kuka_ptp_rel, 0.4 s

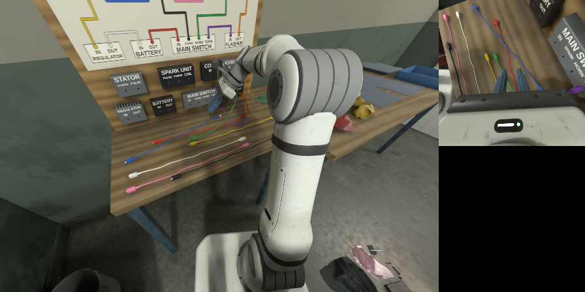R joints 0 16 88 39 82 -103, 565 139 934, -5 62 -78, 100 9 0, 21. Torso joints 221. Base. Camera 5 144 1255, 71 -5 -70, -7 -100 0

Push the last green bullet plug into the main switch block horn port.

PTP_REL {A1 -4.20, A2 0.57, A3 4.92, A4 -2.50, A5 1.61, A6 -11.61}
